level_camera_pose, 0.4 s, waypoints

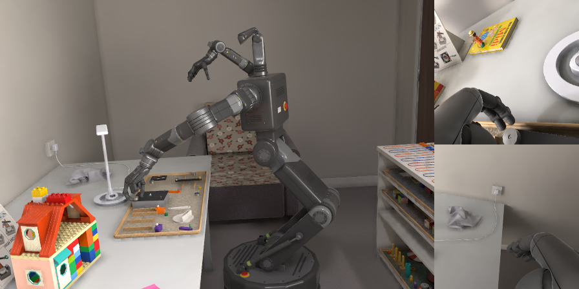R -122 218 2477, -12 91 -40, -96 0 29, 96, tips 15 -12 123, 21 106 124, 4 106 125, -13 107 122, -28 104 102. L -398 640 1728, 0 100 1, 85 -1 53, 33, tips 15 -23 124, 24 -71 126, 6 -72 125, -10 -41 58, -22 -40 53. Base. Camera 696, -2 24 97, 100 7 0
R469554869488591460404500529096t500500500i500500500m500500500r500500500l500500500 L401660682500600501585499553033t500500500i500500500m500500500r500500500l500500500 B500500500

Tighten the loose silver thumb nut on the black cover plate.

L400660682500600500531499595035i499499500m500499500r500503505l501501506
